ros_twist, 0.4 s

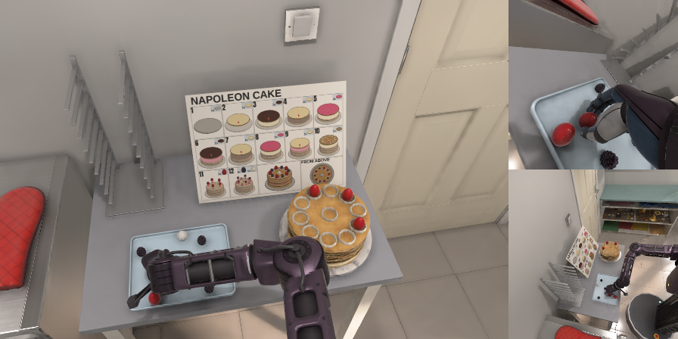R 462 161 824, 0 0 -100, 83 56 0, 24, tips 12 21 105, 20 58 106, 5 58 105, -9 34 55, -18 33 50. Base. Camera 43 -89 1721, 65 3 -76, 3 -100 -1

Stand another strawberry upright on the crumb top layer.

twist: {linear: {x: 0.000, y: 0.000, z: 0.000}, angular: {x: 0.00, y: 0.00, z: 0.00}}
gripper: {position: 0.007}
thumb: {thumb_x: 0.002, thumb_y: 0.009, thumb_z: -0.004}
index: {index_x: 0.001, index_y: -0.005, index_z: -0.003}
middle: {middle_x: 0.000, middle_y: -0.002, middle_z: -0.002}
ring: {ring_x: 0.000, ring_y: 0.000, ring_z: 0.000}
little: {little_x: 0.000, little_y: 0.000, little_z: 0.000}
cmd_vel: {linear: {x: 0.000, y: 0.000}, angular: {z: 0.000}}
